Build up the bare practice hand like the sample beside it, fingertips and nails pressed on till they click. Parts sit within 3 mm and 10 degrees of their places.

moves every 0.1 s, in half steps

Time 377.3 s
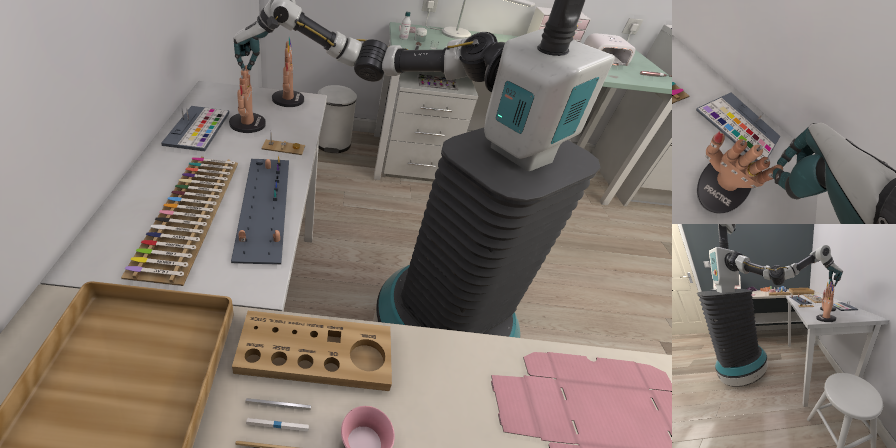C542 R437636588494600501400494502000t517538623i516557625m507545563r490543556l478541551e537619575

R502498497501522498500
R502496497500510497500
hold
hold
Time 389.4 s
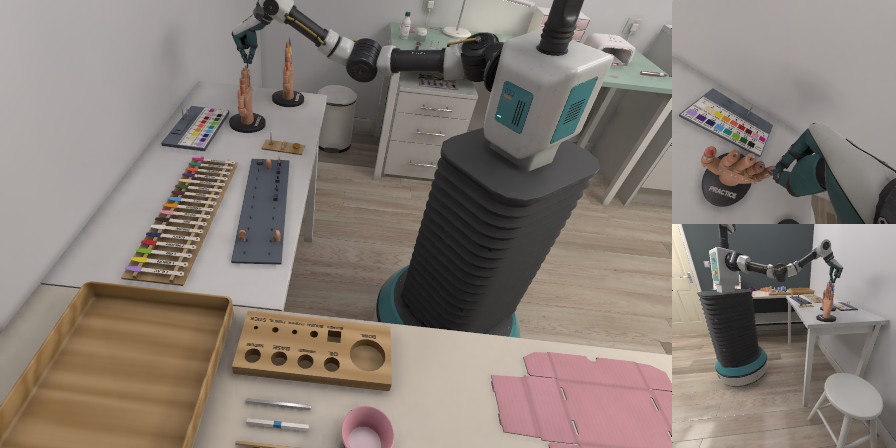C542 R438631588503600500403503522000t516538625i517550625m506545563r490543556l478541551e531616565

R503504502
R504508501
R506508499
R506506499
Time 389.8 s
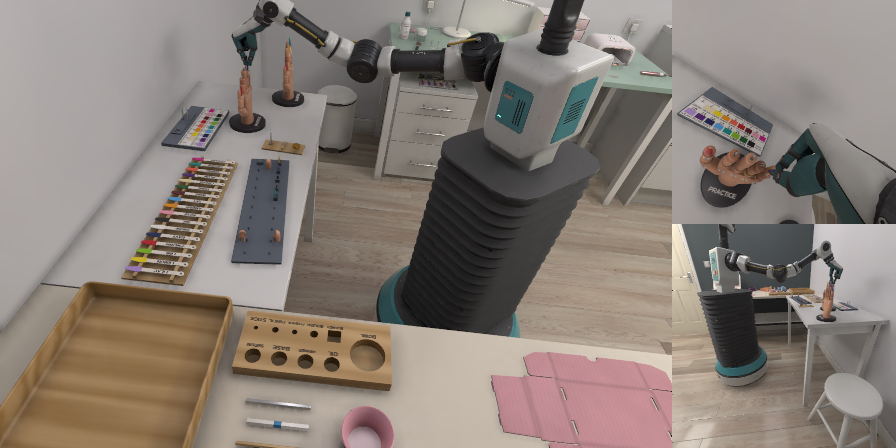C542 R438633588503600500403503523000t516538624i517550625m506545563r490543556l478541551e531617566

R504496498
hold
hold
hold
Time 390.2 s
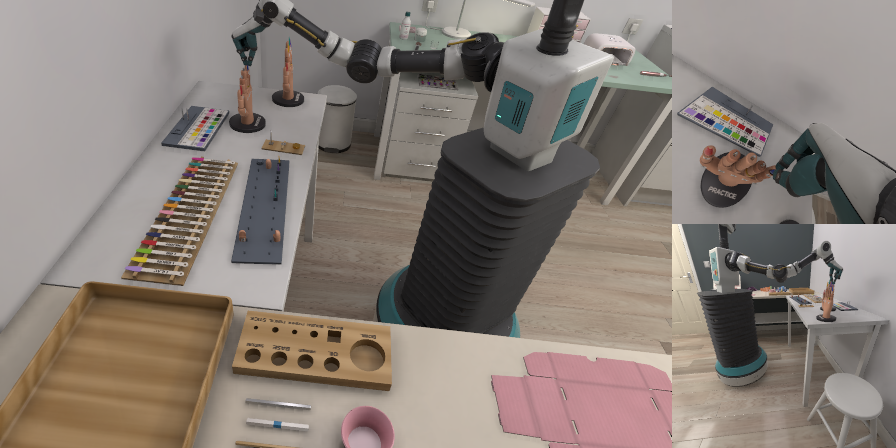C542 R438633588503600500403503523000t516538624i517550625m506545563r490543556l478541551e531617565

hold
hold
R503496500500502500500t503518493i501492497
R504498501t505525489i503485493
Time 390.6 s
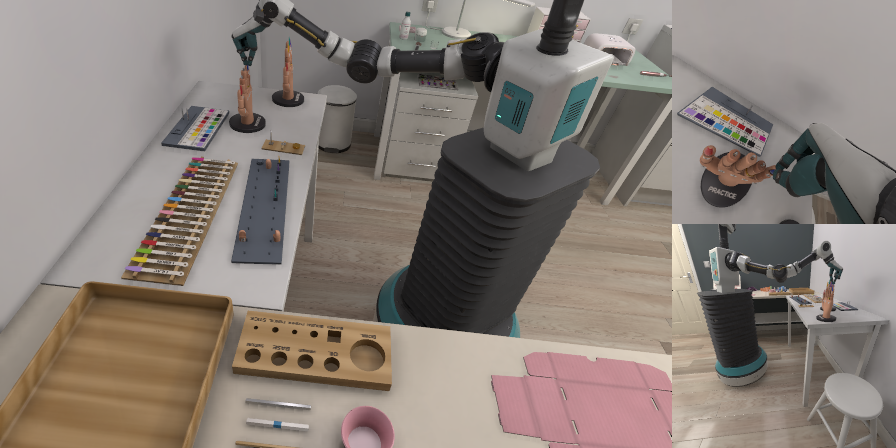C542 R438633588503600500403503523000t516538624i517550625m506545563r490543556l478541551e531617565

R504504498500502500500t504526488i503484492
R504510498
R504516498t504524489i503483491
R503520500
